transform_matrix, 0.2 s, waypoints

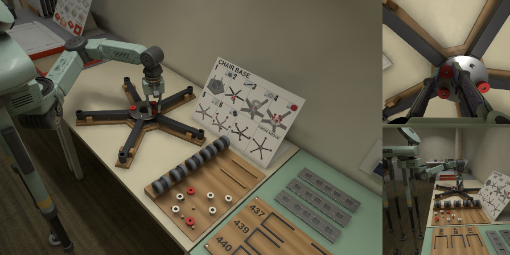R 632 -106 80, 0 0 -100, -87 49 0, 26. Base. Camera 40 -884 828, 55 51 -66, 72 -70 6
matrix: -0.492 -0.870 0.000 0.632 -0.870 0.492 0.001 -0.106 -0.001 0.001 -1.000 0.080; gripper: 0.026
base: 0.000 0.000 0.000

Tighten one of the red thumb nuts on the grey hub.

matrix: -0.855 -0.518 0.001 0.631 -0.518 0.855 0.001 -0.107 -0.001 0.001 -1.000 0.081; gripper: 0.016
